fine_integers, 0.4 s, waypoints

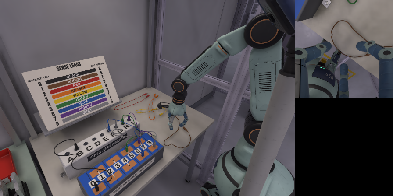R 320 94 152, 1 0 -100, 21 -98 0, 55, tips 0 -35 146, 31 18 147, -31 18 146. Base. Camera -48 664 742, 60 -59 -54, -68 -73 3
32039,9392,15224,31203,3388,90,5507,0,-3547,14633,3089,1787,14654,-3064,1783,14635,0,0,0

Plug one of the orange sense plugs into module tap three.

32050,9439,15202,31198,3379,59,3672,0,-2265,14683,2267,1274,14754,-2264,1283,14735,-1,0,0
